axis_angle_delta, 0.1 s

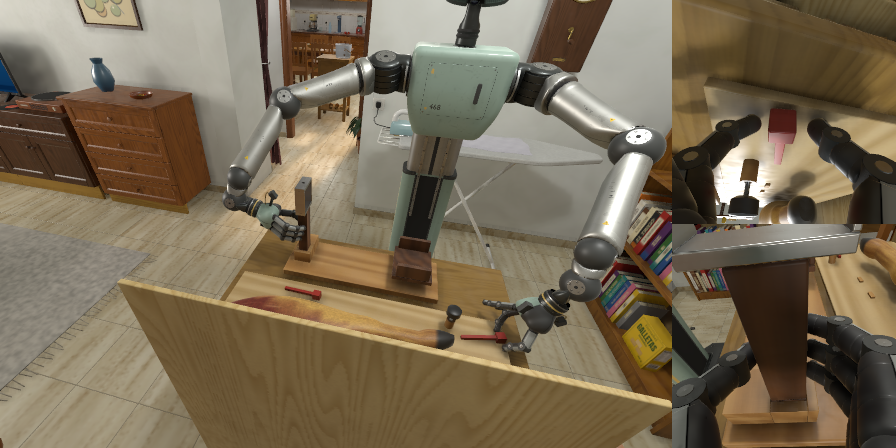R 451 -416 143, -2 95 -31, 100 2 -1, 34, tips 0 -28 145, 23 23 146, 0 23 146, -23 24 146. L 627 208 31, 8 -42 -90, 98 19 0, 38, tips 0 29 145, 23 -103 129, 0 -27 147, -23 -101 130. Base. Camera 1213 -145 746, -79 -16 -59, -23 97 4

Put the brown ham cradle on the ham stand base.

right position: -0.1 0.0 0.0; rotation: -0.76 0.65 -0.04 0.3; gripper: 1.9; thumb: 0.0 1.4 -0.4; index: 0.0 -0.7 -0.2; middle: 0.0 -0.7 -0.2; ring: 0.0 -0.7 -0.2
left position: 0.0 0.0 0.0; gripper: 3.4; thumb: 0.0 -0.3 0.0; index: 0.0 0.0 0.0; middle: 0.0 0.4 0.0; ring: 0.0 -0.2 -0.1
base: 0.0 0.0 0.0
